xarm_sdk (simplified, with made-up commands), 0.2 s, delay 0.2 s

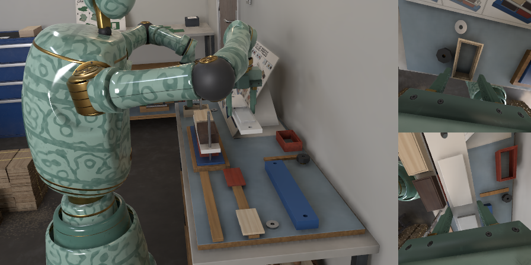R 502 -120 169, 1 0 -100, 100 -2 1, 55. L 382 286 74, 0 1 -100, -6 -100 -1, 63. Base. Camera 279 -1198 572, 8 92 -39, 99 -11 -5
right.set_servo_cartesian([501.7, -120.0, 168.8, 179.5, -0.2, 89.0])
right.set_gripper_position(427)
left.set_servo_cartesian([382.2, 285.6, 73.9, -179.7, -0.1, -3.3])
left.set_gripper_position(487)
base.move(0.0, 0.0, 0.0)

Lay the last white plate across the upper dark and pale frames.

right.set_servo_cartesian([441.3, -61.8, 222.3, 179.7, -0.3, 89.0])
right.set_gripper_position(339)
left.set_servo_cartesian([382.0, 285.7, 74.0, -179.7, -0.1, -3.3])
base.move(-0.1, -0.1, 0.0)
